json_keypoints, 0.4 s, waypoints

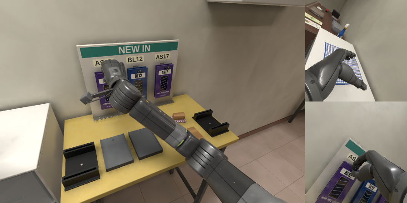R 697 -104 249, 82 0 -57, 57 1 82, 8, tips 14 34 125, 23 55 126, 6 59 125, -10 43 56, -22 42 51. L 594 319 220, 98 -1 -18, -1 -100 1, 96, tips 15 12 123, 21 -105 124, 4 -106 126, -13 -107 122, -28 -105 102. Base. Head -24 29. Camera 125 -36 501, 75 -36 -56, -40 -91 4
{"right": {"points": [598.5, -104.0, 317.2, 688.9, -103.8, 237.2, 705.1, -103.6, 260.4], "thumb": [14.5, 34.1, 124.6], "index": [23.5, 55.4, 125.8], "middle": [6.1, 59.5, 125.3], "ring": [-9.7, 42.8, 55.9], "little": [-21.6, 41.6, 50.8]}, "left": {"points": [476.3, 320.3, 241.3, 594.0, 261.2, 220.6, 594.7, 377.2, 219.1], "thumb": [15.3, 12.3, 123.0], "index": [21.0, -105.1, 124.4], "middle": [3.8, -106.3, 125.7], "ring": [-13.1, -106.9, 121.9], "little": [-28.1, -105.0, 101.8]}, "base": [0.0, 0.0, 0.000], "head": [-0.419, 0.501]}

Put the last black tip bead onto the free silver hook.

{"right": {"points": [598.6, -103.5, 316.8, 687.1, -103.3, 234.0, 707.0, -103.1, 262.4], "thumb": [14.5, 30.4, 124.7], "index": [23.7, 59.1, 125.9], "middle": [6.1, 61.9, 125.5], "ring": [-9.8, 43.0, 55.6], "little": [-20.8, 40.8, 51.7]}, "left": {"points": [476.4, 320.4, 241.2, 594.1, 261.6, 220.5, 594.9, 377.1, 219.0], "thumb": [15.3, 12.4, 123.2], "index": [21.0, -105.9, 124.4], "middle": [3.9, -105.8, 125.6], "little": [-28.2, -105.3, 101.8]}}
